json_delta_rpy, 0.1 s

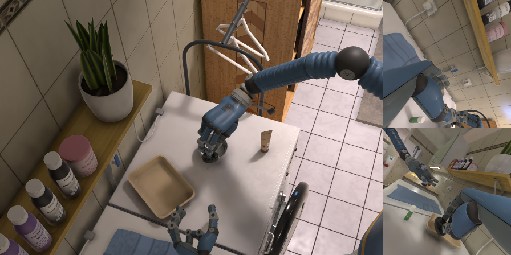R 843 -28 188, 21 47 -86, 32 80 52, 5, tips 27 62 196, 41 93 199, 11 91 198, -19 69 90. L 750 282 289, 38 -92 -1, -87 -36 33, 88, tips 27 -17 198, 42 -131 200, 11 -132 200, -18 -65 106. Camera 384 833 1728, 31 -49 -82, -89 -45 -7

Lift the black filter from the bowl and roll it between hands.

{"right": {"position": {"x": -4.4, "y": 9.0, "z": 5.9}, "rotation": {"roll": 2.9, "pitch": -0.2, "yaw": 0.7}, "grip": 0.00}, "left": {"position": {"x": 0.0, "y": -1.4, "z": -2.1}, "rotation": {"roll": -0.7, "pitch": -0.8, "yaw": -0.8}, "grip": 0.57, "index": {"index_x": 0.0, "index_y": -1.0, "index_z": 0.0}, "middle": {"middle_x": 0.0, "middle_y": -1.8, "middle_z": 0.0}}}
